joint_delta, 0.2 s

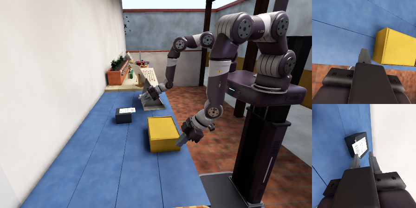R joints 15 57 29 86 -21 -53 -86, 610 -266 935, 87 7 -49, 48 3 87, 30. L joints 16 36 45 100 -39 -33 27, 451 223 908, 50 -21 -84, 0 -97 25, 0. Torso joints 822. Base. Camera 608 787 1344, -9 -92 -39, -99 10 -1

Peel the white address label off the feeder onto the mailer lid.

R512646515373506342481500 B500500500
